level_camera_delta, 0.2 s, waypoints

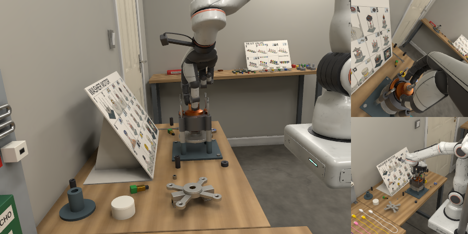R 44 192 872, -1 100 4, -12 -4 99, 44, tips 21 34 176, 33 99 178, 9 99 178, -14 57 93, -31 56 85. Base. Camera 1165, -2 27 96, 100 6 0

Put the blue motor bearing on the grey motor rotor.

R500473500500500500501t500499500i500500500m500500500r500500500l501499499 B500501500
